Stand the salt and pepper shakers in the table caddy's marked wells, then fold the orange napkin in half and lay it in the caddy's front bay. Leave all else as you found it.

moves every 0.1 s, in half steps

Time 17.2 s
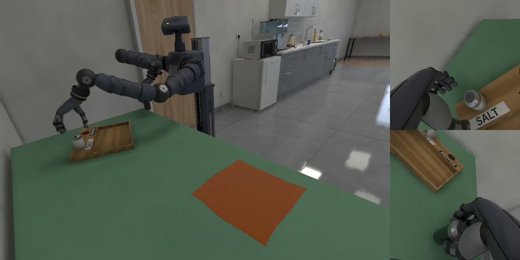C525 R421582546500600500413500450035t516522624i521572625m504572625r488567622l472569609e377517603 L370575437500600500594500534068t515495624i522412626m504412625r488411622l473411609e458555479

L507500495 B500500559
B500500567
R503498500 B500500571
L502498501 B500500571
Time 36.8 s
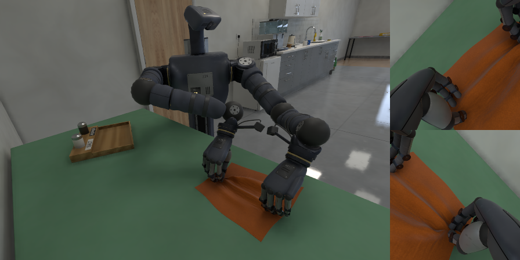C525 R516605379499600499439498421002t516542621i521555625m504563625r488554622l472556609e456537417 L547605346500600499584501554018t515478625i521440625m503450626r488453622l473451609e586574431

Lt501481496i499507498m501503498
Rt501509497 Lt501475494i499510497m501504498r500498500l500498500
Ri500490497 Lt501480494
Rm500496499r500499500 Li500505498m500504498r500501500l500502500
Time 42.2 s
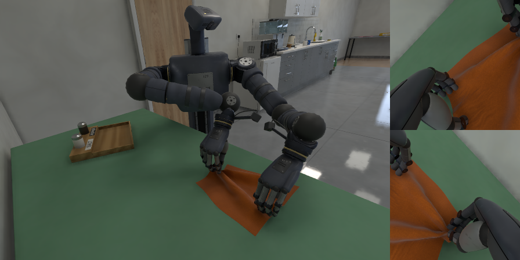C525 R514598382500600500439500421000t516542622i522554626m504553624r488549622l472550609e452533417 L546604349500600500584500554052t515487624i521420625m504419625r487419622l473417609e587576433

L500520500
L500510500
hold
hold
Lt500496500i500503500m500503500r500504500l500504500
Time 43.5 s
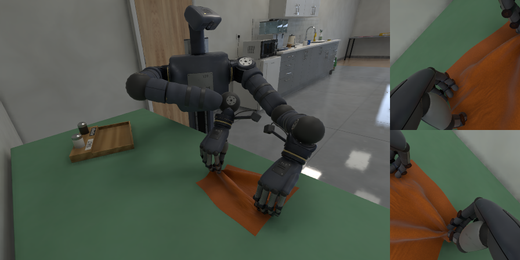C525 R514598382500600500439500421000t516542622i522554626m504553624r488549622l472550609e452533417 L546605349500600500584500554041t515481624i521421626m504429625r487434622l473431609e587577433

Lt500495500i500501500m500504500r500506500l500505500
Lt500495500i500501500m500504501r500506500l500505500
Lt500494500m500504501r500506500l500505500
Lt500494500i500501500m500505500r500506500l500505500
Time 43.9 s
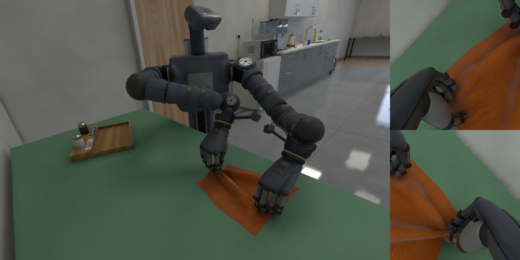C525 R514598382500600500439500421000t516542622i522554626m504553624r488549622l472550609e452533417 L546605349500600500584500554035t515478625i521421626m504433626r487441622l472437609e587577433

Lt500494500m500506500r500506500l500505500
Lt500494500m500501500r500506500l500505500
Lt500492500r500506500l500505500
Lt500493500r500506500l500505500
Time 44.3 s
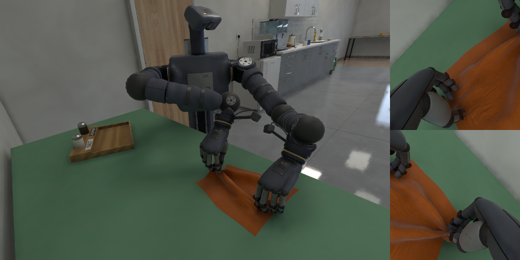C525 R514598382500600500439500421000t516542622i522554626m504553624r488549622l472550609e452533417 L546605349500600500584500554030t515473625i521421626m504434626r487449622l472444609e587577433

Lt500492500r500505499l500505500
Lt501494498i500502499m500502499r500494500l499498501
Lt501486496i500507499m501505499r500484500l500487500
Lt502480493i500510499m501507498
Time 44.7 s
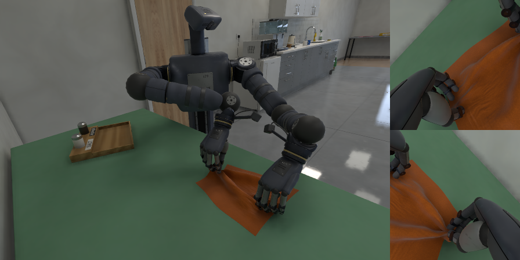C525 R514598382500600500439500421000t516542622i522554626m504553624r488549622l472550609e452533417 L546605349501600500584499554024t515469625i521424625m504436625r487444622l471442610e587576433

Lt502479493i500509499
Li500507499m500504499l501498500
Li500506499
Lt500497499m500503499r500501500l500501500
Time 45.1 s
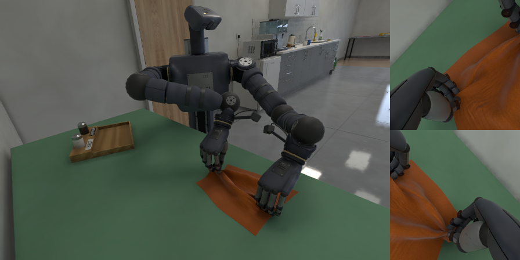C525 R514598382500600500439500421000t516542622i522554626m504553624r488549622l472550609e452533417 L546605349500600500584500554000t517451619i521432624m504440624r487436622l473434609e587577433

Lt500497499i500504499
L502502501m500504499r500502500l500501500
Li500502500l500501500
hold
Lt500496499l500501500
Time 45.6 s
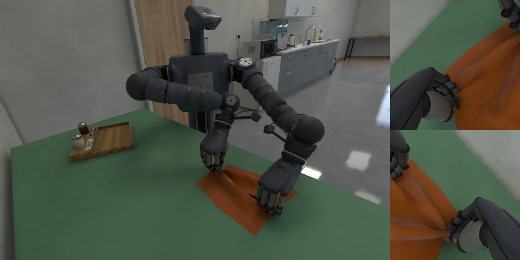C525 R514598382500600500439500421000t516542622i522554626m504553624r488549622l472550609e452533417 L546605349500600500584500554000t517451619i521434624m504441625r487438622l472436609e587577433

Lm500504499
Li500502500r500501500l500501500
Lt500496499i500503500m500505499l500501500
L501502498i500503499l500501500
Lt500495498i500503499r500501500l500501500
Lt500494498i500504499m500506498r500502500l500502500
L500502500
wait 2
L500500500t500494498i500505499
hold
Lm501506498r500501500l500501500
Lt500493497i500506498
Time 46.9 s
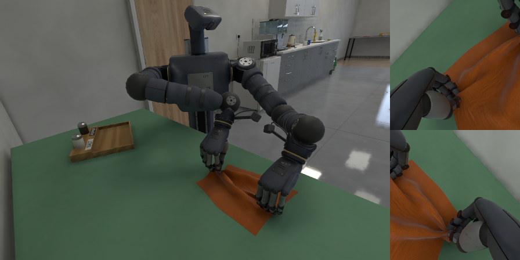C525 R514598382500600500439500421000t516542622i522554626m504553624r488549622l472550609e452533417 L546605349500600500584500554000t517450621i521434625m504442626r487441622l472439609e587577433

hold
R500496500 L501492498
R500492500500498500500 L501480498
R499484502 L501460498
R497478503500498500500 L500446500500498500500e509472489
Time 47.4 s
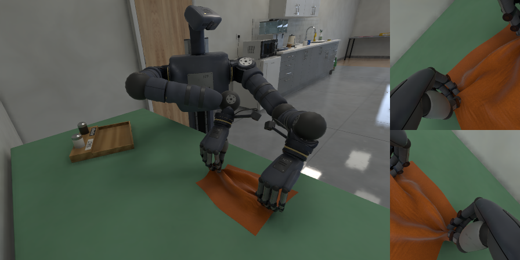C525 R514596382500600500440500420000t516542622i522554626m504553624r488549622l472550609e452532417 L546601349500600500584500554000t517450621i521434624m504442626r487441622l472440609e587575432

R499478502 L500448500
R499486502500498500500 L502464501
R500494500 L502482501
R500498500 L500494500
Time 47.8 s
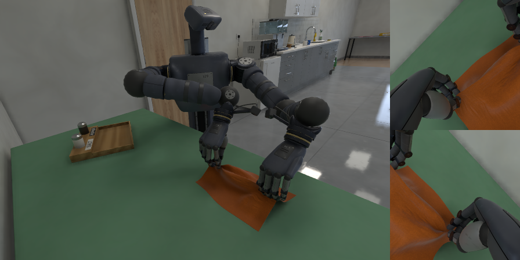C525 R514593382500600500441500419000t516542622i522554626m504553624r488549622l472550609e451530417 L546593349500600500583500555000t517450621i521434624m504442626r487441622l472440609e588571431

hold
hold
L500500500
R500496500 L500496500
R500486500 L500486500
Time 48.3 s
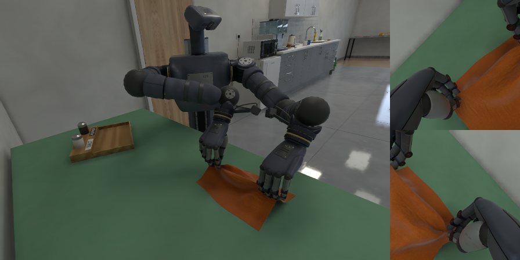C525 R514593382500600500441500419000t516542622i522554626m504553624r488549622l472550609e451530417 L546592349500600500583500555000t517450621i521434624m504442626r487441622l472440609e588570430

R500468500 L500468500
R499448502 L500448500
R499432502 L500432500
R500424500 L499422502
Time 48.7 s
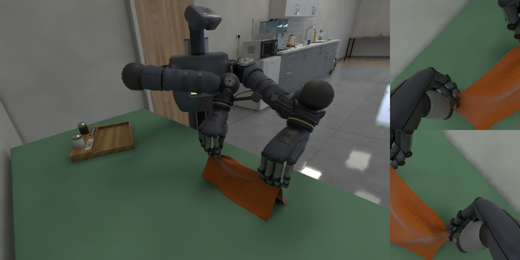C525 R514583383500600500441500419000t516542622i522554626m504553624r488549622l472550609e450524418 L547582349500600500583500555000t517450621i521434624m504442626r487441622l472440609e588565428

R500422500e500446513 L499422502
R500426500e503442515 L500426500
R500438500e501454514 L500438500
R500458500e501466511 L500456500
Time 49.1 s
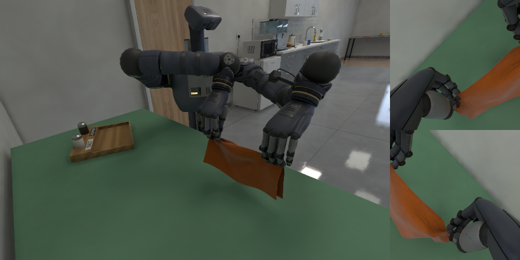C525 R514566382500600500441500419000t516542622i522554626m504553624r488549622l472550609e450514420 L546566349500600500583500555000t517450621i521434624m504442626r487441622l472440609e587556425

R500476500e501476508 L500478500
R500490500 L500490500
hold
hold
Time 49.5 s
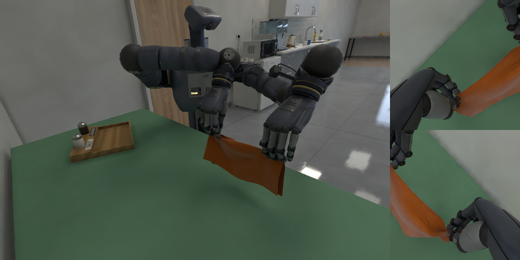C525 R514564382500600500441500419000t516542622i522554626m504553624r488549622l472550609e451510422 L546564349500600500583500555000t517450621i521434624m504442626r487441622l472440609e586554425

hold
hold
B499500499
B497500493
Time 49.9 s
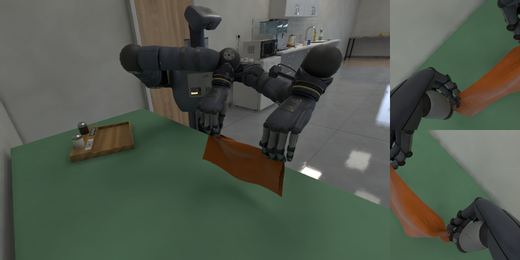C525 R514564383500600500441500419000t516542622i522554626m504553624r488549622l472550609e450510422 L546564349500600500584500555000t517450621i521434624m504442626r487441622l472440609e586554425

B494500484
B490500474
R496498502 L494498501 B486500465
R496498502 B483501456
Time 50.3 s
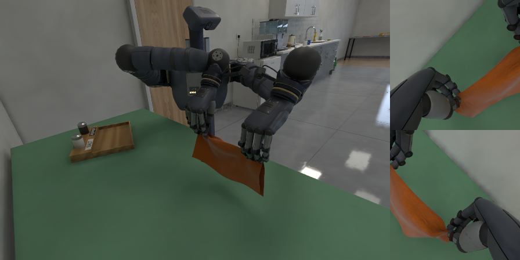C525 R503564387500600500434500425000t516542622i522554626m504553624r488549622l472550609e444511430 L532564350500600500588500548000t517450621i521434624m504442626r487441622l472440609e580554424

L496498502 B480501448
B477501442
B474502436
R499498504 B472502429
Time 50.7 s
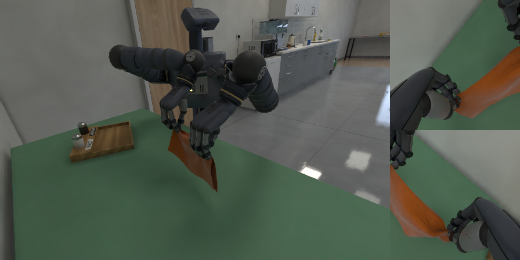C525 R479564400500600500422500438000t516542622i522554626m504553624r488549622l472550609e430510451 L501564359500600500595500531000t517450621i521434624m504442626r487441622l472440609e563554422

R497498503 L497498503 B471502425
B469502423
R500500500 B468503419
B468503418
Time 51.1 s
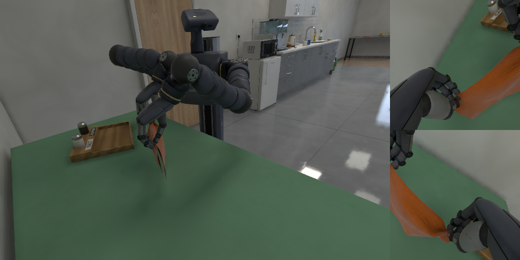C525 R456564419500600500411500455000t516542622i522554627m504553624r488549622l472550609e417510483 L469564374500600500599500511000t517450621i521434624m504442626r487441622l472440609e540554424

B468503418
B468503420
B468503421
B469502425
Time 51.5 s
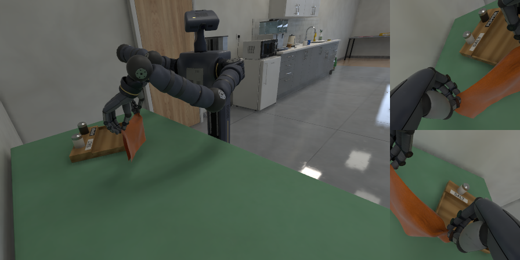C525 R432564452500600500402500481000t516542622i522554627m504553624r488549622l472550609e412510520 L433564405500600500599500483000t517450621i521434624m504442626r487441622l472440609e517554432

B471502429
B474502433
B476502438
B478502446
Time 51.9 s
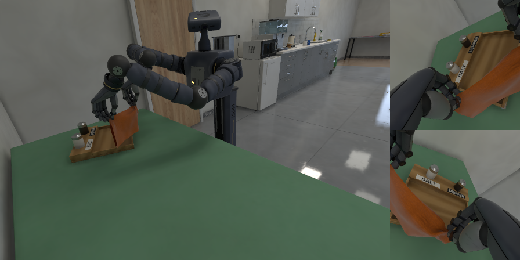C525 R422564479500600500400500501000t516542622i522554627m504553623r488549622l472550609e416510550 L413564433500600500593499464000t517450621i521434624m504442626r487441622l472440609e500554443

R501500498 L503500497 B481501454
B485501462
R503500497 B489501470
L500502497 B492501477
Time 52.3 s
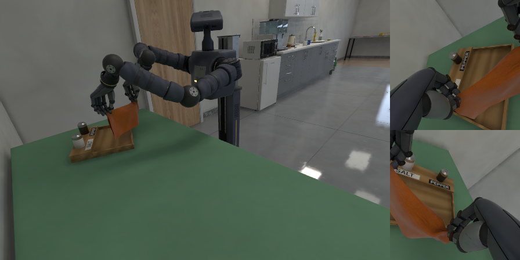C525 R419564494500600500401500511000t516542622i522554627m504553623r488549622l472550609e420510567 L405564449500600500589500455000t517450621i521434624m504442626r487441622l472440609e492554451

R500500497 B495501487
L503500497
R503500497
hold
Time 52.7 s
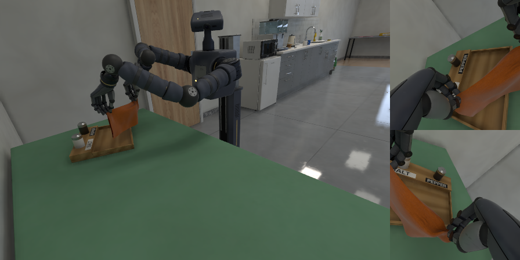C525 R419564495500600500401500513000t516542622i522554627m504553623r488549622l472550609e422510570 L405564450500600500589500454000t517450621i521434624m504442626r487441622l472440609e491554452

hold
hold
hold
hold
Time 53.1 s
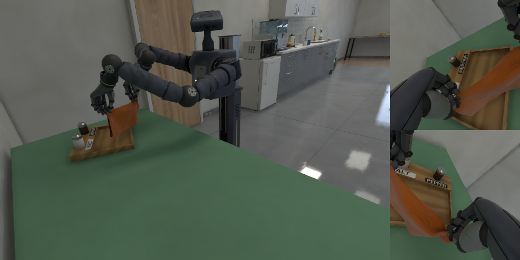C525 R418564495500600500401500513000t516542622i522554627m504553623r488549622l472550609e422511570 L404564451500600500589500454000t517450621i521434624m504442626r487441622l472440609e490554452

hold
B500500500
hold
hold
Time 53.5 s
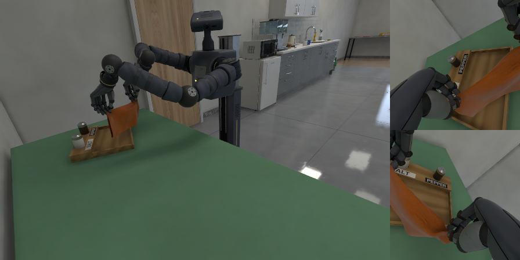C525 R418564495500600500401500513000t516542622i522554627m504553623r488549622l472550609e422511570 L404564451500600500589500454000t517450621i521434624m504442626r487441622l472440609e490554452

hold
hold
hold
hold
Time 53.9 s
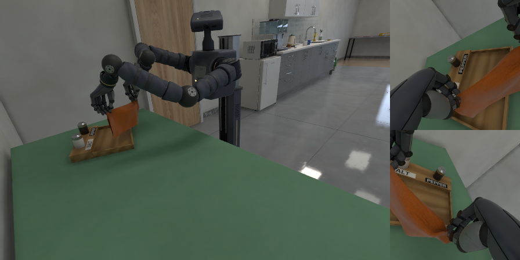C525 R418564495500600500401500513000t516542622i522554627m504553623r488549622l472550609e422511570 L404564451500600500589500454000t517450621i521434624m504442626r487441622l472440609e490554452

hold
hold
hold
hold
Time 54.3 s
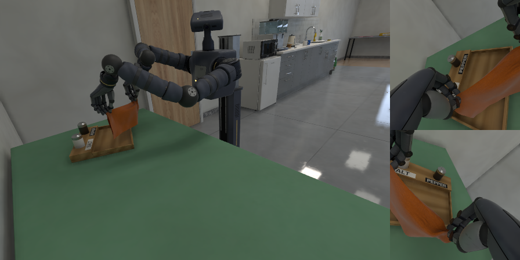C525 R418564495500600500401500513000t516542622i522554627m504553623r488549622l472550609e422511570 L404564451500600500589500454000t517450621i521434624m504442626r487441622l472440609e490554452

hold
hold
hold
hold
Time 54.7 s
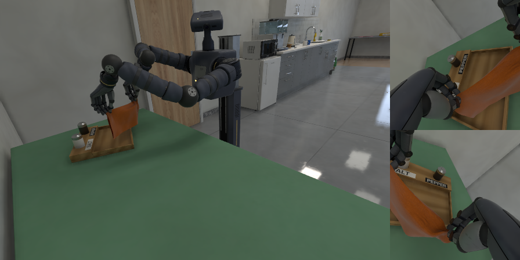C525 R418564495500600500401500513000t516542622i522554627m504553623r488549622l472550609e422511570 L404564451500600500589500454000t517450621i521434624m504442626r487441622l472440609e490554452

hold
hold
Le505494494
Le513484485
Le519478480
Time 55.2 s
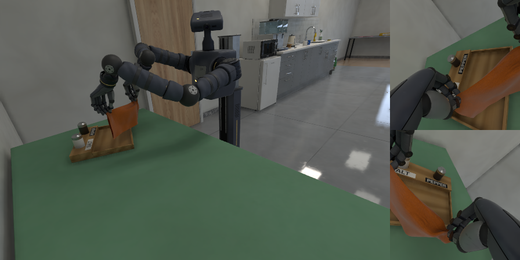C525 R418564495500600500401500513000t516542622i522554627m504553623r488549622l472550609e422511570 L404564451500600499589499454000t517450621i521434624m504442626r487441622l472440609e491553451

Le521472478
Le519470480
Le517472483
Le516470484
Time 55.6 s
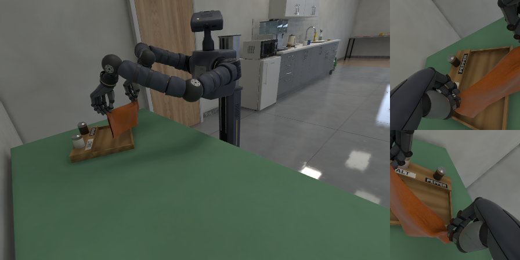C525 R418564495500600500401500513000t516542622i522554627m504553623r488549622l472550609e422511570 L404564451500600499589499454000t517450621i521434624m504442626r487441622l472440609e495547447

hold
hold
hold
hold
hold
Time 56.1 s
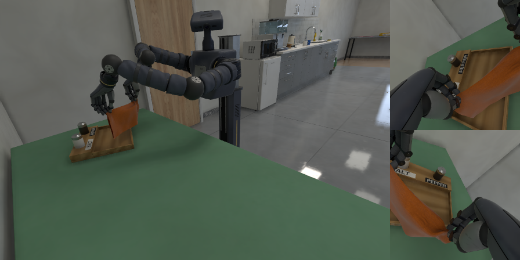C525 R418564495500600500401500513000t516542622i522554627m504553623r488549622l472550609e422510570 L404564450500600500589500454000t517450621i521434624m504442626r487441622l472440609e497544446

hold
R500500503500496503500 L507500501500496503500
R501500508502490504500 L516500503502490504500
R501498514502482507500 L530500507502480507500e550514468
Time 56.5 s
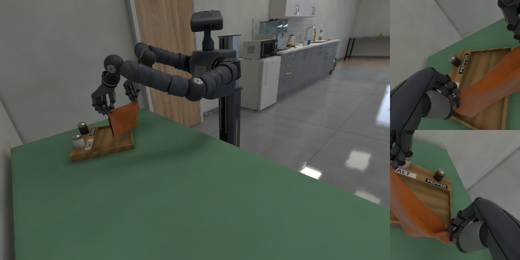C525 R418564496499600500400499509000t516542622i522554627m504553623r488549622l472550609e421510571 L406564451499600500590501457000t517450621i521434624m504442626r487441622l472440609e499546444

R502498520502476510500 L542498512502474510500
R502500523501470511500 L550498515503470513500
R501500524500468513500 L553500518503468513500
R499500523501466514500t501514495 L553502521500468513500
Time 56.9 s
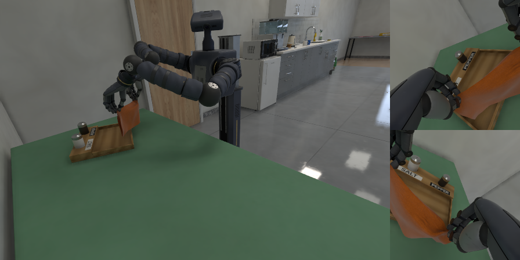C525 R418564500492600501401492492000t516542622i522554627m504553623r488549622l472550609e419508578 L414564453491600500596509474000t517450621i521434624m504442626r487441622l472440609e514550436

R499500520500466513500 L555502522500468513500
R499506517500468513500r500499500 L553506523500468513500
R500512516497470513500i498485495 L552512525500468513500
R497524513498472512500 L542522525498470512500
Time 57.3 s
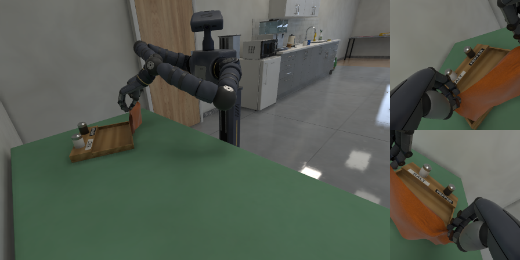C525 R418565504480598496408480466000t516543623i522555627m504553624r488548622l472550609e416508586 L426565458480598496598520500000t517450621i521434624m504442626r487441622l472440609e528554432

R492532509497474510500t501514494i498485494 L532532521500474510500
R480540502498480506500t501515494i498485494m501498500r500499500l500499500 L509540510499482507500
R467542493499488504500 L486542498499488504500
R453542484 L463542488
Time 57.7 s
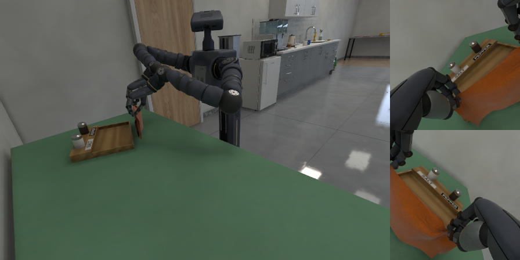C525 R415572505476597492415475453000t516542623i522554627m504553624r488548622l472550609e413512591 L430571460475597492596526514000t517450621i521434624m504443626r487441622l472440609e532558432

R446540481500498500500m500498499 L449540481
R443534478 L443536478500500497500
R440530479500500497500 L440530479501500496500e457504511
R438526477501500496500 L437524479
